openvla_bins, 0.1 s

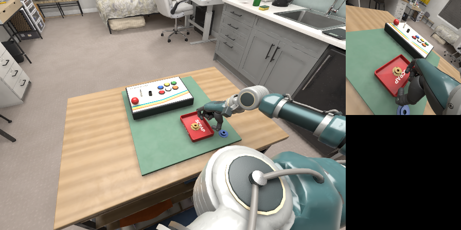R 142 40 649, -13 75 65, -66 -56 51, 29, tips 16 16 107, 16 78 107, 6 44 74, -10 40 66, -21 39 59. Head -56 47. Camera 557, 0 -68 -74

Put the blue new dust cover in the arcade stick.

139 131 125 128 132 134 78 128 128 128 128 128 128 128 128 128 128 128 128 128 128 128 128 128
